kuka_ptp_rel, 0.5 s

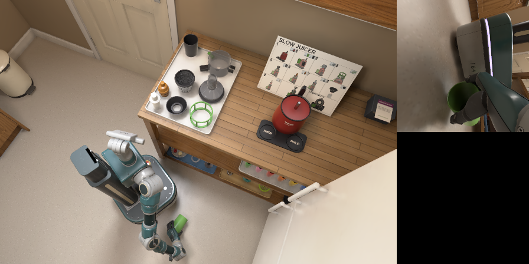R joints -41 30 14 51 114 -81 158, 24 -350 66, 57 27 -77, -27 95 13, 78, tips 15 2 126, 21 96 126, 4 94 126, -12 93 121, -28 95 107. Torso joints 217. Base. Camera 67 -555 2151, 24 31 -92, 79 -62 0

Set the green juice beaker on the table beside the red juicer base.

PTP_REL {A1 -1.54, A2 0.17, A3 0.57, A4 2.25, A5 0.35, A6 0.27, A7 0.98}
GRIP(62.5)
SET_thumb({thumb_x -1.0, thumb_y 0.4, thumb_z 0.2})
SET_ring({ring_x 0.0, ring_y -1.7, ring_z 0.2})
SET_torso({t1 43.7})
